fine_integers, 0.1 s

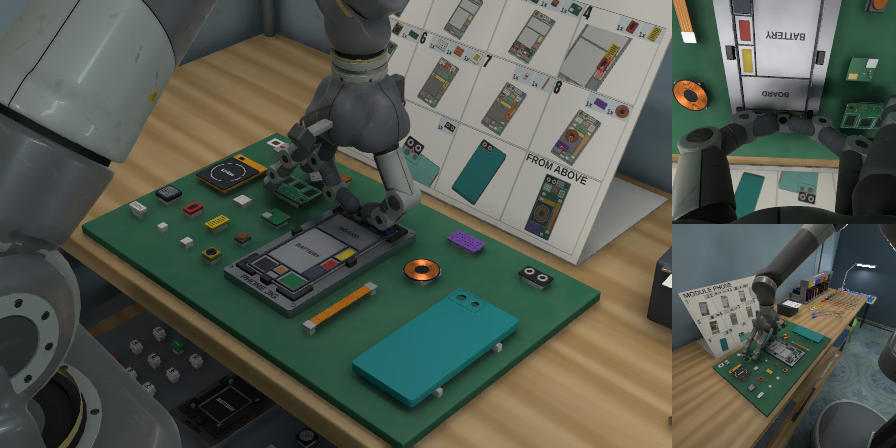R 582 241 33, 0 0 -100, -9 100 0, 10, tips 0 -18 158, 30 118 163, 0 15 161, -30 118 163. Base. Camera -72 -533 692, 52 65 -55, 77 -63 -2
58208,24141,3304,1453,-31363,-6,1032,0,-1844,15782,3034,11816,16258,0,1518,16054,-3034,11815,16258,0,0,0

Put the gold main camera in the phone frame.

58172,24180,3496,1453,-31363,-5,1234,0,-1917,15789,3034,12268,15905,0,1581,16052,-3034,12267,15906,-15,0,-2
